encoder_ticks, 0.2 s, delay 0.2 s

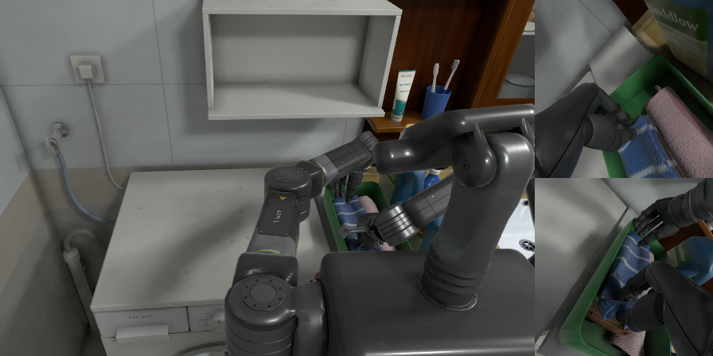R joints 110 20 -123 126 47 -77 114, 416 -65 59, 9 -10 -99, 100 3 8, 6, tips 8 33 125, 22 52 126, 4 56 126, -13 49 122, -28 49 109. L joints 86 -8 -88 43 58 -74 54, 622 -63 62, -15 9 -98, -99 -2 15, 0, tips 18 -36 125, 22 -51 126, 4 -46 125, -13 -47 122, -28 -49 109. Torso joints 291. Base. Camera -301 249 786, 81 -7 -58, -6 -100 3
3297,2276,646,3478,2580,1168,3348,6,8,33,125,22,52,126,4,56,126,-13,49,122,-28,49,109,3031,1953,1045,2535,2704,1201,2668,0,18,-36,125,22,-51,126,4,-46,125,-13,-47,122,-28,-49,109,291,0,0,2048

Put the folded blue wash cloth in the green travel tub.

3298,2282,650,3476,2594,1179,3339,16,15,25,124,21,70,127,4,67,125,-13,69,122,-29,72,110,3032,1958,1038,2553,2690,1203,2685,10,15,-28,124,21,-67,126,4,-62,126,-14,-71,124,-29,-69,110,291,0,0,2048
